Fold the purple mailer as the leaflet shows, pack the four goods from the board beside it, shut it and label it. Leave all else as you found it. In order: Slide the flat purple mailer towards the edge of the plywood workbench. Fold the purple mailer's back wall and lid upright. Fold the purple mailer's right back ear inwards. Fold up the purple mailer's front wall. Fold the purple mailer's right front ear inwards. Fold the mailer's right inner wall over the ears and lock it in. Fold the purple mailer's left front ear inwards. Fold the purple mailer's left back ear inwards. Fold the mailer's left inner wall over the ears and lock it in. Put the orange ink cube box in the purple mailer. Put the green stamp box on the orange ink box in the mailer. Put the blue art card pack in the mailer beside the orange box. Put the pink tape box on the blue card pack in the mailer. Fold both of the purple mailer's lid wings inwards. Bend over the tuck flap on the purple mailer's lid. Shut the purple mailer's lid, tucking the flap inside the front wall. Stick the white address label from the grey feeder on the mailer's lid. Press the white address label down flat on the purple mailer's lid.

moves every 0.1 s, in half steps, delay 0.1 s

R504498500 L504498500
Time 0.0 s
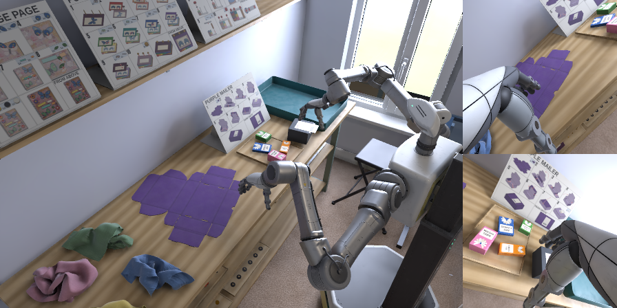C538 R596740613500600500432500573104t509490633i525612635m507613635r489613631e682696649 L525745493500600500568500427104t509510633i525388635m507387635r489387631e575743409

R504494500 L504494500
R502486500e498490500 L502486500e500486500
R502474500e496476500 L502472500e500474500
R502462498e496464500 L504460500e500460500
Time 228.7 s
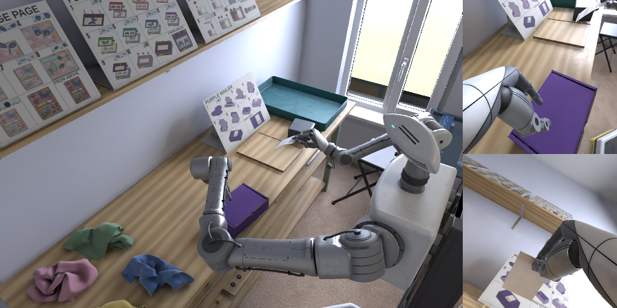C538 R574750590413529540475404516000t518548633i518557635m507549568r489546560e699714559 L498758511545588482512474404017t515472635i517426635m507453580r489456571e491713408

R423502389502504504500t503532482
R423502387502504504500t503532482
R425500389504506502500t503532482
R425500387504506502500t503532482
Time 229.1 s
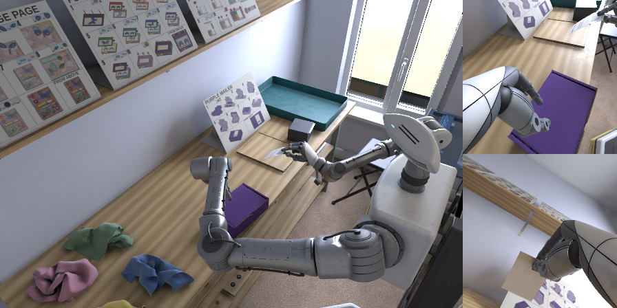C538 R558751568414526545479403515000t518548633i518557635m507549568r489546560e689731558 L498758511545588482512474404017t515472635i517426635m507453580r489456571e491713408

R423500389504506504500t503532482e412594468
R423502389504506504500t503532482e404590460
R423502389502506504500t502532482e401588450
R425502389502506504500t502532482i508462476e400582439
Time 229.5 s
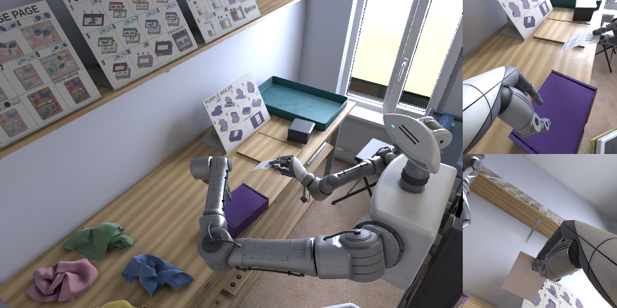C538 R543751546416522550482403514000t518548633i518557635m507549568r489546560e672751550 L498758511545588482512474404017t515472635i517426635m507453580r489456571e491713408

R425502387504506504500t502532482e396576433 L502498496
R427504389504506504500t502532482e398566427
R429508393502506502500t502532482e401556422
R440522410502504502500t502532482e420542429
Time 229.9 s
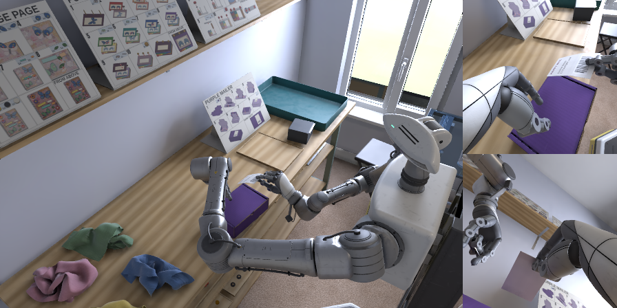C538 R527752524418519555486402513000t518548633i518557635m507549568r489546560e651767536 L498758511545588482512474404017t515472635i517426635m507453580r489456571e491713408

R460544439502502502500t502532482
R480548467t502532482
Rt502532482
R502506498t502532482
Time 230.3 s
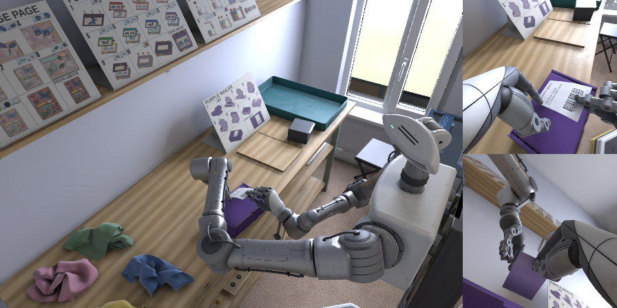C538 R518760510420517557488401512000t518548633i518557635m507549568r489546560e639774523 L498758511545588482512474404017t515472635i517426635m507453580r489456571e491713408

Rt502532482
Rt502532482
Rt502532482
Rt502532482
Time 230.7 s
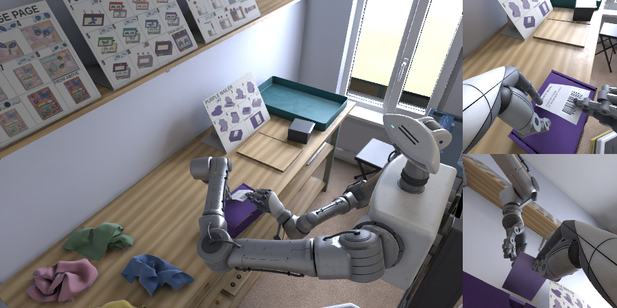C538 R518760510419517557487402512000t518548633i518557635m507549568r489546560e640774524 L498758511545588482512474404017t515472635i517426635m507453580r489456571e491713408

R504498502t502532482
Rt502532482
Rt502532482
Rt502532483
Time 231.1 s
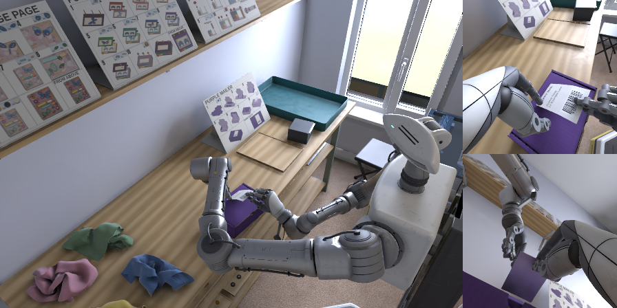C538 R518760510419517557487402512000t518548633i518557635m507549568r489546560e640774524 L498758511545588482512474404017t515472635i517426635m507453580r489456571e491713408

Rt502532483
R502500500t502532483 L504500500
R506510500498498500500t501532483 L513512513
R510518499496494498500t501532483 L522526525
R510524499492492495500t501532483 L530534532
R508522501490494493500t501532482 L528536530
